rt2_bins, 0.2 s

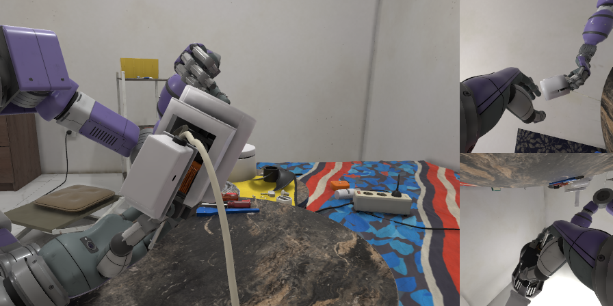R 702 109 241, 55 46 69, -41 88 -26, 75, tips 24 4 124, 21 95 126, 4 94 125, -13 92 122. L 600 295 347, 85 -22 -48, -3 89 -46, 34, tips 15 -22 125, 24 -71 125, 6 -72 125, -10 -40 66. Camera 960 -124 375, -60 77 -23, 79 62 2

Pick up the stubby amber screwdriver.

0 128 128 128 128 128 128 94 128 128 128 128 128 128 128 128 128 128 128 128 100 146 110 127 134 129 182 128 124 128 128 129 128 128 130 128 128 128 128
